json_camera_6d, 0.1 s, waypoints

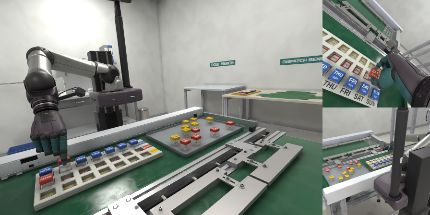R -274 141 452, 8 98 21, 58 13 -81, 15, tips 14 26 124, 15 65 125, 7 45 63, -10 43 56, -22 42 51. Base. Camera 286, -8 -98 -21
{"arm": {"position": [-0.274, 0.141, 0.452], "rotation": [0.812, -0.183, 0.554, 0.578, 0.125, -0.806], "gripper": 0.015, "thumb": [0.014, 0.026, 0.124], "index": [0.015, 0.065, 0.125], "middle": [0.007, 0.045, 0.063], "ring": [-0.010, 0.043, 0.056], "little": [-0.022, 0.042, 0.051]}, "base": [0.000, 0.000, 0.000]}

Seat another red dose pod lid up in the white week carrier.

{"arm": {"position": [-0.273, 0.159, 0.456], "rotation": [0.820, -0.181, 0.543, 0.567, 0.126, -0.814], "gripper": 0.001, "thumb": [0.015, 0.040, 0.120], "index": [0.017, 0.052, 0.121], "middle": [0.007, 0.045, 0.063], "ring": [-0.010, 0.043, 0.056], "little": [-0.021, 0.042, 0.051]}, "base": [-0.001, 0.000, 0.000]}
